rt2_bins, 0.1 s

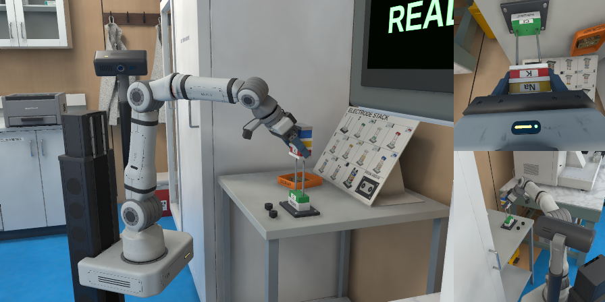R 596 21 185, 53 35 -77, -56 83 0, 72. Base. Camera 776 -1106 430, -33 92 -21, 94 34 -2

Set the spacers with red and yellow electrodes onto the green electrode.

0 128 128 127 128 128 128 112 128 128 128
